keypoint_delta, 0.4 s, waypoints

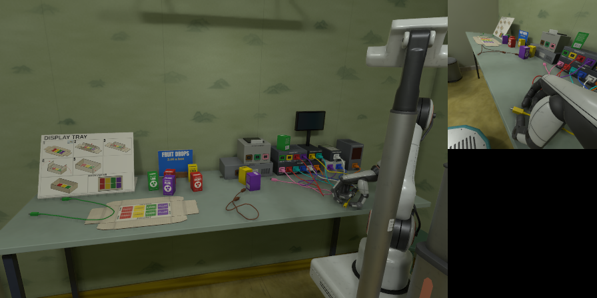R 553 573 1103, -30 91 -30, -79 -6 62, 10, tips 26 45 154, 25 89 157, 9 62 106, -14 57 94, -30 55 84. Base. Camera 1391, 0 27 96, 100 -1 0

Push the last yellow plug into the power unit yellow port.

R500503499494500504505501496t499504501i500495500m500500499r500501499l500500500 B500500500
